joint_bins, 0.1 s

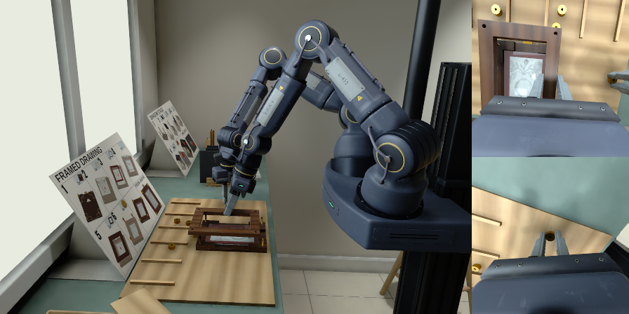R joints 14 56 18 99 -60 41 -66, 475 -174 26, 0 0 -100, -92 -40 0, 19. L joints -51 63 -30 106 -9 10 42, 469 -4 71, 34 0 -94, -1 -100 0, 26. Torso joints 540. Base. Camera 422 1007 549, 3 -95 -30, -100 -3 2

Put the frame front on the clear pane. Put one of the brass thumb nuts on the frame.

128 128 128 128 128 128 128 0 127 128 128 130 128 127 129 37 128 128 128 128
